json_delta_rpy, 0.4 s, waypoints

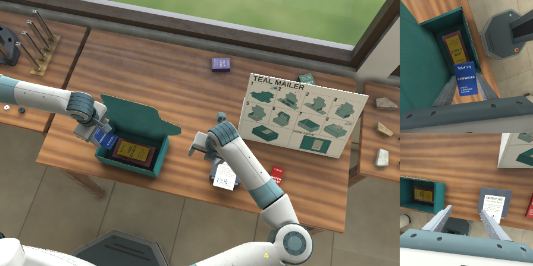R 568 -287 176, 1 21 -98, -2 -98 -21, 89. L 544 97 155, 0 1 -100, -98 18 0, 56. Base. Camera 198 -385 1368, 35 11 -93, 29 -96 0

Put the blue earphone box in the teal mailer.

{"right": {"position": {"x": -0.8, "y": 0.6, "z": 0.8}, "rotation": {"roll": 0.0, "pitch": 0.2, "yaw": -0.2}}, "left": {"position": {"x": 12.8, "y": -86.7, "z": -17.9}, "rotation": {"roll": -0.3, "pitch": -0.2, "yaw": 9.8}, "grip": 0.37}, "base": {"forward": 0.2, "left": -0.1, "turn_left": 0.0}}
